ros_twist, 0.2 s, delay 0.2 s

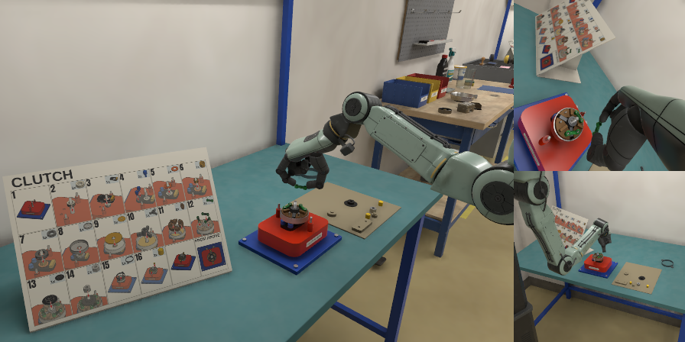R 622 148 148, 13 -10 -99, 73 68 3, 14, tips 23 33 129, 23 78 131, 8 54 75, -13 51 67. Base. Camera -148 694 587, 81 -43 -39, -46 -89 3

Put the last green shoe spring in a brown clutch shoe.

twist: {linear: {x: -0.065, y: 0.069, z: -0.088}, angular: {x: 0.00, y: 0.02, z: 0.21}}
gripper: {position: 0.000}
thumb: {thumb_x: 0.000, thumb_y: 0.000, thumb_z: 0.000}
index: {index_x: 0.000, index_y: 0.000, index_z: 0.000}
middle: {middle_x: 0.000, middle_y: 0.000, middle_z: 0.000}
ring: {ring_x: 0.000, ring_y: 0.000, ring_z: 0.000}
cmd_vel: {linear: {x: 0.000, y: 0.000}, angular: {z: 0.00}}
